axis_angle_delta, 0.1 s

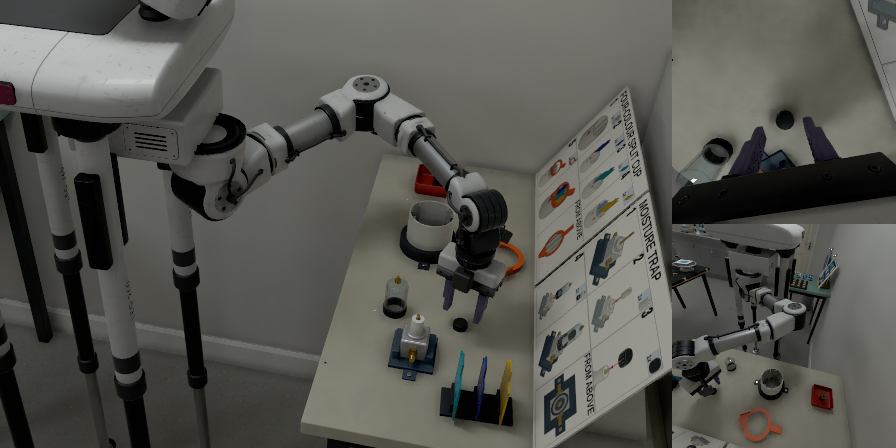R 711 6 45, -1 1 -100, 93 -38 -2, 50. Base. Camera 635 -1119 1037, -12 80 -59, 98 18 4

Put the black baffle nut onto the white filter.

position: 0.0 -0.1 -1.6
base: 0.0 0.0 0.0
